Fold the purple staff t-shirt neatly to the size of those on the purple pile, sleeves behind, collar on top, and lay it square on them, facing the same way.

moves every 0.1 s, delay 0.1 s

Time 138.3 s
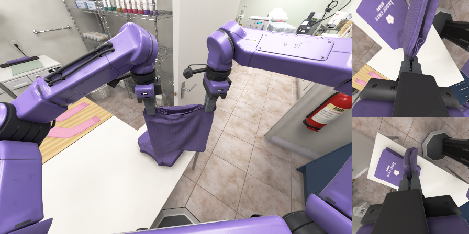C547 R530575330500600500508500400009e594524280 L477575326500600500508500400009e406550288

B500500453
B500500458
B500500462
B500500467
B500500473
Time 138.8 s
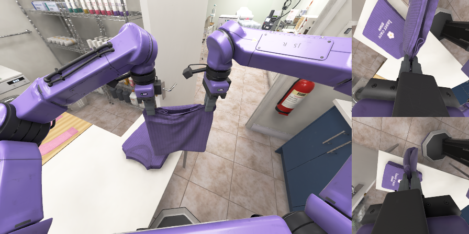C547 R530575330500600500508500400009e595524279 L477575326500600500508500400009e406550289

R499500500500500500500 L499499500 B500500478
B500500483
R498500500 L498500500 B500500488
B500500494
B505500498
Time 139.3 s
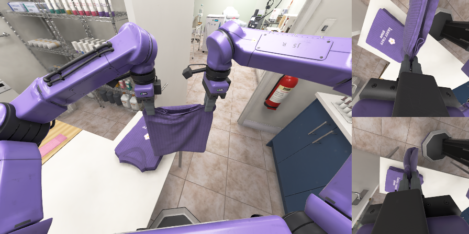C547 R530575330500600500508500400009e595524278 L476575326500600500508500400009e407550289

B517500500
L499500501 B532500500
B541500500
B539500500
B527500500
